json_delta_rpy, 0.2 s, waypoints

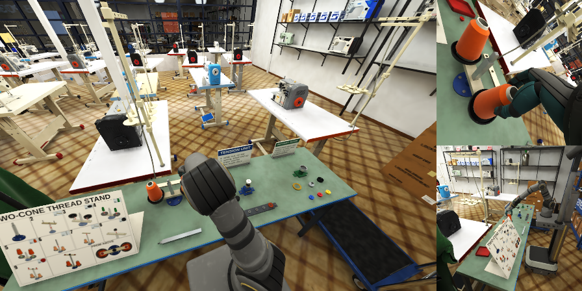R 521 121 152, 0 0 -100, 90 43 0, 42, tips 12 9 104, 18 64 105, 3 63 105. Base. Camera 19 129 775, 71 -27 -64, -36 -93 0

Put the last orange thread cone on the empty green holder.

{"arm": {"position": {"x": 0.5, "y": -0.4, "z": -0.6}, "rotation": {"roll": 0.3, "pitch": 0.2, "yaw": 0.0}, "grip": 0.63, "thumb": {"thumb_x": -0.1, "thumb_y": -5.7, "thumb_z": 0.0}, "index": {"index_x": 0.0, "index_y": 6.4, "index_z": 0.2}, "middle": {"middle_x": 0.1, "middle_y": 6.1, "middle_z": 0.1}}, "base": {"forward": 0.1, "left": 0.1, "turn_left": 0.0}}
